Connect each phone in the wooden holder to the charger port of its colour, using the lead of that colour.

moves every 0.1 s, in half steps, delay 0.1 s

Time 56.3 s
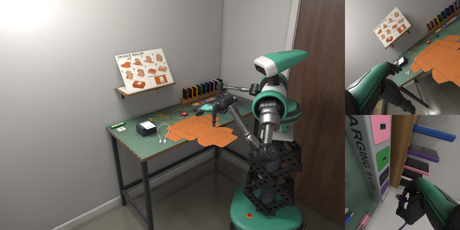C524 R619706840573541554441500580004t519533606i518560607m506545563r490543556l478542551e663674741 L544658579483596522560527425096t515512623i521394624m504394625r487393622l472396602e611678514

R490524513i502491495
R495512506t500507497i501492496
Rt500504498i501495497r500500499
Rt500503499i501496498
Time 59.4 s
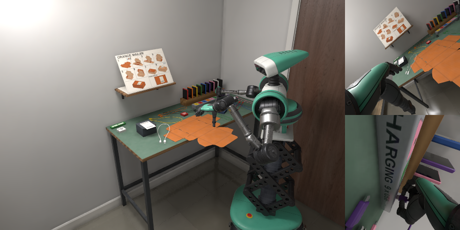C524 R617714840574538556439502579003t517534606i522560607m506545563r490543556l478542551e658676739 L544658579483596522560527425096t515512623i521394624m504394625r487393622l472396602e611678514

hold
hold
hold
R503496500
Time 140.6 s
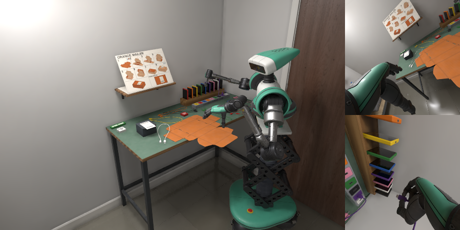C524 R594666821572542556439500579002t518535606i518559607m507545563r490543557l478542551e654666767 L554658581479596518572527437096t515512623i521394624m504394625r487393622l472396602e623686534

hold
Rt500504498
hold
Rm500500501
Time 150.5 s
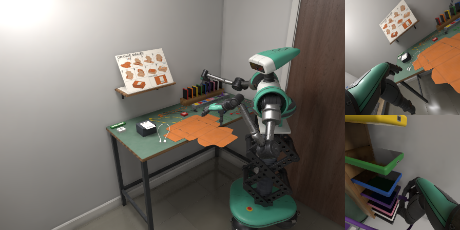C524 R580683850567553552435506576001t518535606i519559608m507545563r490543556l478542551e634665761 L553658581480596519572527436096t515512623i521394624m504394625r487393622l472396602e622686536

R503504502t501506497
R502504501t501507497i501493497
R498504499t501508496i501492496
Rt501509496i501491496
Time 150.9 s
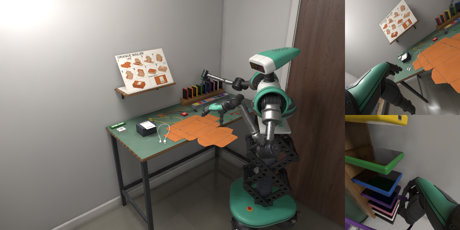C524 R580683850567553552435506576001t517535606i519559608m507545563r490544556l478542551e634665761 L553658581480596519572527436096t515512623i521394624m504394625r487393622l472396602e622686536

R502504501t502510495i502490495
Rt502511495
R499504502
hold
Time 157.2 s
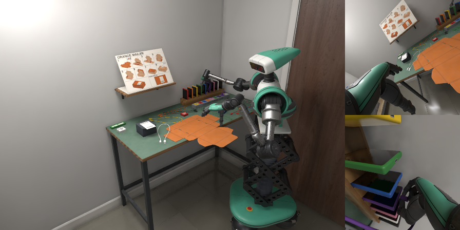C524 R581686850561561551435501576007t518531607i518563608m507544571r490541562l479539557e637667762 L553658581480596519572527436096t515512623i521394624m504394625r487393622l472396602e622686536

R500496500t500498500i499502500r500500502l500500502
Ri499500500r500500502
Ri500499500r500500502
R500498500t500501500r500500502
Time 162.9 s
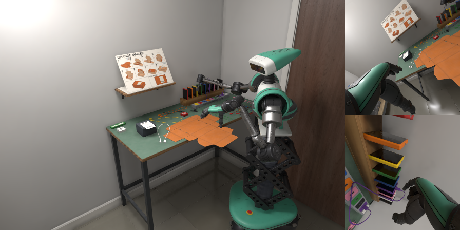C524 R570675809574540554441502580047t515504623i515589624m507544575r490541566l478539559e627670741 L549658568480596518572527436096t515512623i521394624m504394625r487393622l472396602e618686519

B501552501
B501547500
B501540500
B500530500
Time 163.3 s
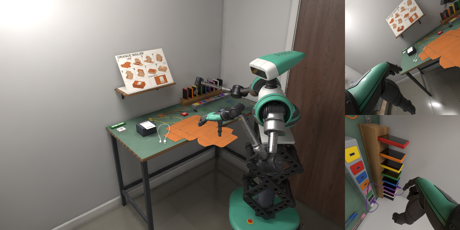C524 R564675787574540554440502580047t515504623i515589624m507544575r490541566l478539559e622670721 L544658546480596519572528436096t515512623i521394624m504394625r487393622l472396602e613686499

B500517500
B502508500
B509511500
B518522500
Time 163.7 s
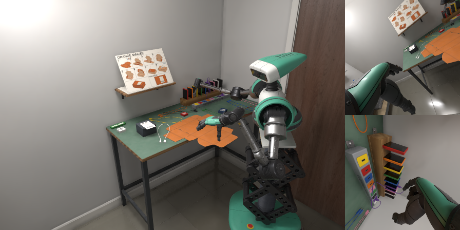C524 R562675781574540554440502580047t515504623i515589624m507544575r490541566l478539559e619670716 L543658539480596519572528436096t515512623i521394624m504394625r487393622l472396602e610686494

B527533500
B532540501
B533542501
B529537500
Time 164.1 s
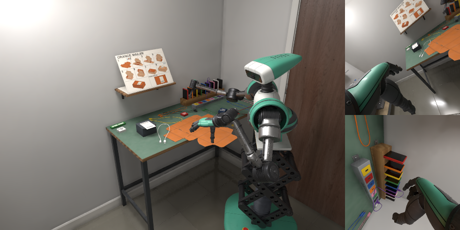C524 R547675769574540554440502580047t515504623i515589624m507544575r490541566l478539559e604670703 L527659528480596519572527436096t515512623i521394624m504394625r487393622l472396602e595686481

B522527499
B512515500
hold
hold
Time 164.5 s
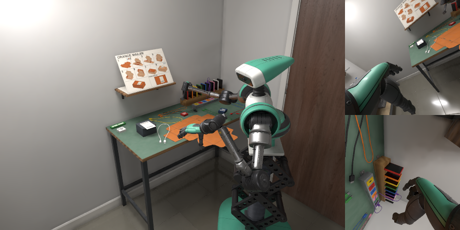C524 R536675761574540554440502580047t515504623i515589624m507544575r490541566l478539559e596670697 L517659520480596519572527436096t515512623i521394624m504394625r487393622l472396602e587686475

hold
hold
hold
hold
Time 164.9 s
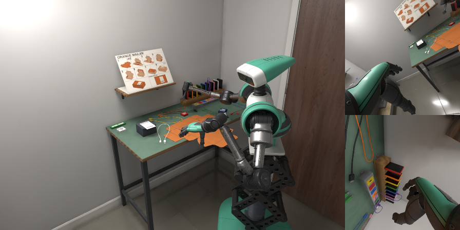C524 R538675762574540554440502580047t515504623i515589624m507544575r490541566l478539559e596670697 L518658521480596518572527436096t515512623i521394624m504394625r487393622l472396602e588686476

hold
hold
hold
hold
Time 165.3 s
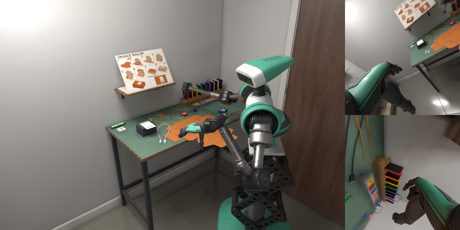C524 R538675762574540554440502580047t515504623i515589624m507544575r490541566l478539559e596670697 L518658521480596518572527436096t515512623i521394624m504394625r487393622l472396602e587686475

R517504510500508513500
R538508523498516529500
R558512536497524540500
R567514541497528548500
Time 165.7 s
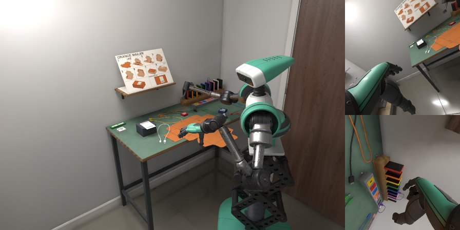C524 R542677765572551548447495585047t515504623i515589624m507544575r490541566l478539559e601671699 L518658520480596519572527436096t515512623i521394624m504394625r487393622l472396602e587686475

R573516543499530552500
R572516541499530552500
R574516541500532550500
R577518541500534550500
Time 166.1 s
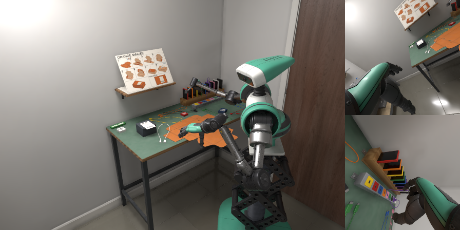C524 R557681773557576533471481594047t515504623i515589624m507544575r490541566l478539559e613674702 L518658521480596519572527436096t515512623i521394624m504394625r487393622l472396602e587686475

R582518541502536547500
R586518539502540544500
R587518538503542542500
R588518536504542541500
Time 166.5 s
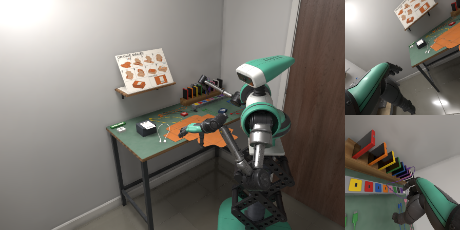C524 R574686781535591521506475597047t515504623i515589624m507544575r490541566l478539559e623678702 L518658521480596519572527436096t515512623i521394624m504394625r487393622l472396602e587686475

R590520537506542539500
R591520536507542540500
R593520533508544539500
R598520529511546536500
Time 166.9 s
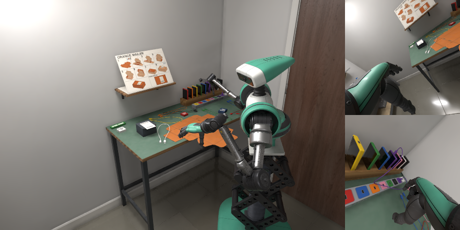C524 R592690789511598518542478588047t515504623i515589624m507544575r490541566l478539559e629684699 L518658521480596519572527436096t515512623i521394624m504394625r487393622l472396602e587686475

R601520526510548533500
R604520525512548531500e518518486
R604518525512550531500e516514489
R600522523513548530500e510512490
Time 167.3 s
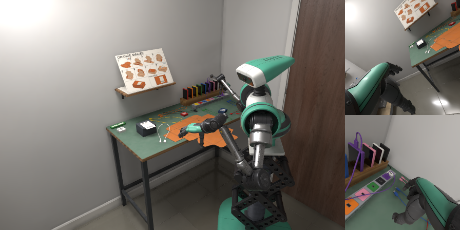C524 R613694795494596526574487567047t515504623i515589624m507544575r490541566l478539559e633688696 L518658521480596519572527436096t515512623i521394624m504394625r487393622l472396602e587686475

R588528523512544527500
R570538520510536523500
R540558517505522514500
R512572517504512505500
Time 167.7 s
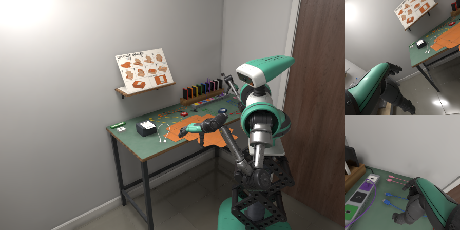C524 R630700800484592536591499542047t515504623i515589624m507544575r490541566l478539559e633690695 L518658521480596519572527436096t515512623i521394624m504394625r487393622l472396602e587686475

R495580516
R489576514
R490558510500500500500
R494538505
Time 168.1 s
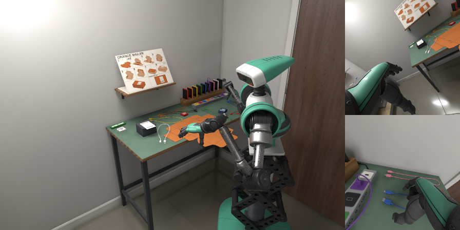C524 R629716803484591538592500539047t515504623i515589624m507544575r490541566l478539559e631691693 L518658521480596519572527436096t515512623i521394624m504394625r487393622l472396602e587686475

R496518502
hold
hold
hold
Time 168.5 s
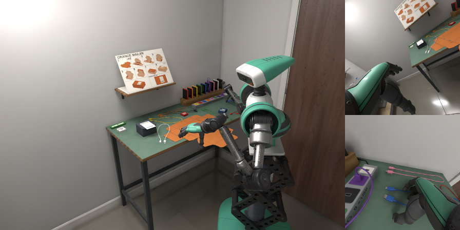C524 R629720804484591538592500539047t515504623i515589624m507544575r490541566l478539559e631691693 L518658521480596519572527436096t515512623i521394624m504394625r487393622l472396602e587686475

R482496514496502509500
R465494526492504517500
R460496530491504518500
R466502525494504515500
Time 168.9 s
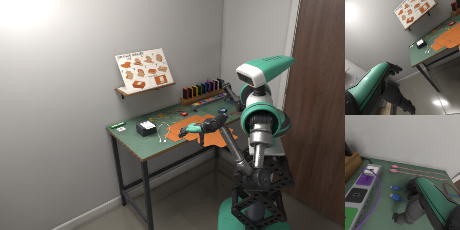C524 R623719808477591534593510536047t515504623i515589624m507544575r490541566l478539559e626685698 L518658521480596518572527436096t515512623i521394624m504394625r487393622l472396602e587686475

R479508514497502510500
R495514504
R510514503
R520506507
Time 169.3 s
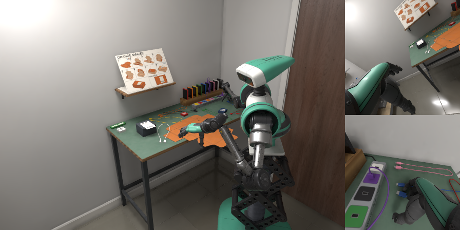C524 R621722810473590533592515535047t515504623i515589624m507544575r490541566l478539559e625682700 L518658521480596519572527436096t515512623i521394624m504394625r487393622l472396602e587686475

R524500508
R524500508
R517500508i500502500
Rt500501498i500499496
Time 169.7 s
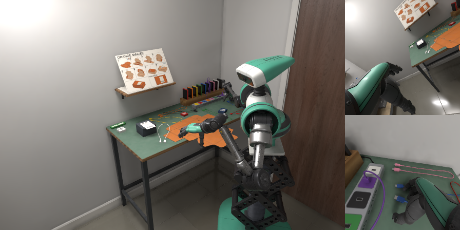C524 R625722812473590533592515535047t515504623i515588624m507544575r490541566l478539559e626680702 L518658521480596519572527436096t515512623i521394624m504394625r487393622l472396602e587686475

R500504500500500497500t500505492i500492487
R497506500501500496500t501511484i501489484
R496508502502500494500t501511485i502490488
R497510500503500492500t501511490i502490495
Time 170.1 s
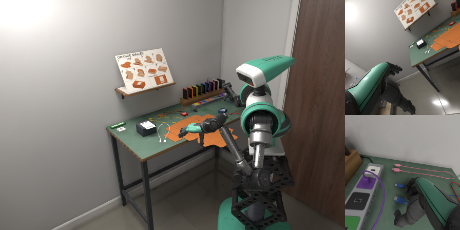C524 R625723812475591534593512535030t516515610i516577609m507544575r490541566l478539559e626680702 L518658521480596519572527436096t515512623i521394624m504394625r487393622l472396602e587686475

R497512500503500492500t501510497i501491499
R499512502502500494500t500505499i500495500
R499512502502500494500t500502500i500497500
R499510502502500494500
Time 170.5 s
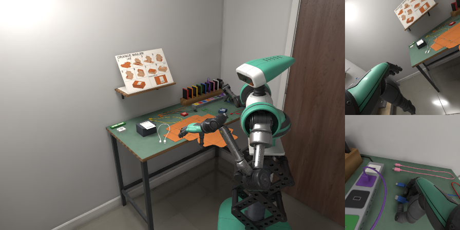C524 R625725812480591535593507536019t516523607i517569608m507544575r490541566l478539559e626680701 L518658521480596518572527436096t515512623i521394624m504394625r487393622l472396602e587686475

R499510502502500494500t500501500
R500504503504500495500t500499500
R500500500505500494500t500503499i500497499m500500499r500500499l501500499
R500500500502500494500t501502500i500501500r500499500l501500500
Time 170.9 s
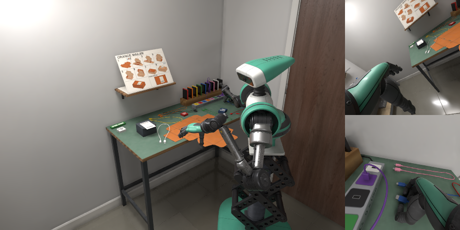C524 R625727812484591537593502536018t516523606i517568608m507544574r490541566l478539559e625681701 L518658521480596518572527436096t515512623i521394624m504394625r487393622l472396602e587686475

R500500500501500496500t500502499i500498499
Rt501501500i500502500r500500501l500500501
R501506498i500501500m500500501
R500508500
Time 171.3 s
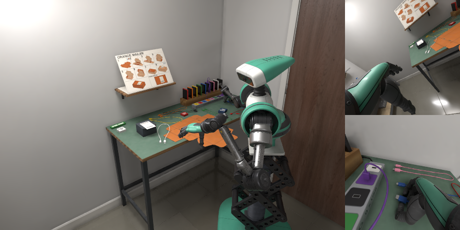C524 R625727813486592538593500536015t517525606i517568607m507544574r490540566l479539560e625681701 L518658521480596518572527436096t515512623i521394624m504394625r487393622l472396602e587686475

R498506499
R498504499
hold
Rt499499501
R500504500t499502501i500498501
Rt499502500i500498500m500500499r500500499l500500499
R500506500t500505499i501495499m500500497r500500497l500500498
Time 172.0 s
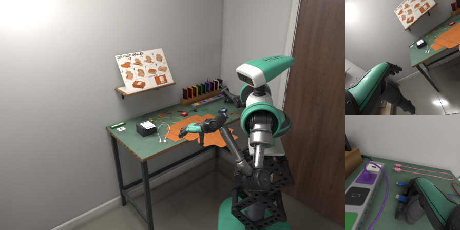C524 R625727812486591538593500536015t517526606i517568608m507544575r490540566l479539560e625681701 L518658520480596519572527436096t515512623i521394624m504394625r487393622l472396602e587686475

Rt500508497i501493497l501500497
Rm500500497r500500497
Rt500506499m500500497r500500497l501501497
Rt500504500i500498500m500500497r500500497
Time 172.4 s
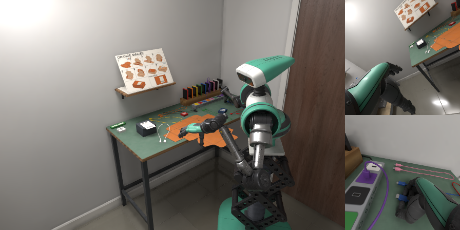C524 R625728812486592538593500536005t518532604i518562605m507544571r490540563l479539557e625681701 L518658520480596519572527436096t515512623i521394624m504394625r487393622l472396602e587686475

Ri500497500m500500497r500500497l500500498
Rt500504499m500500497r500500497l500500498
Rt500505499i501495499m500500497l500500498
Ri501495499m500500497r500501497l500501498
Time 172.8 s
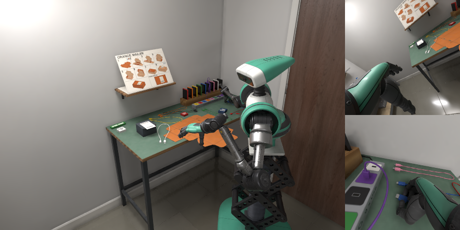C524 R625728812486591538593500536004t518534605i518561606m507544567r490540559l479540554e625681701 L518658520480596519572527436096t515512623i521394624m504394625r487393622l472396602e587686475

Rm500500497l500501498
Rt500506498i501494498m500500497
Rm500501498r500501499l500501499
hold
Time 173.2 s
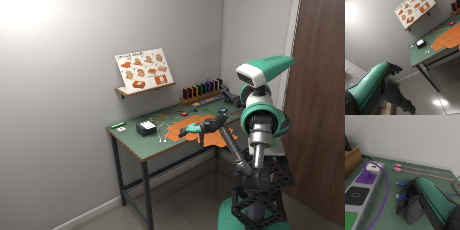C524 R625728812486591538593500536004t518534605i518561607m507544563r490541557l478541552e625681701 L518658520480596519572527436096t515512623i521394624m504394625r487393622l472396602e587686475

hold
R500492500t500508497i501493497r499501499
R500476500t500509497i501492497
R503458500t500508497i501493497
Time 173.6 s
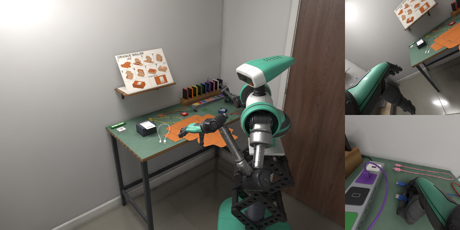C524 R625726812486592538593500536004t518534606i518561607m507545563r490542556l478542551e625681701 L518658521480596518572527436096t515512623i521394624m504394625r487393622l472396602e587686475

R505442494t501504498i501495498r500501499l500500499
R508430483500498497500t501503499i501496498r500501500
R506424475498494493500i501495498e522514491
R494436471494484481500t500505498i501494497
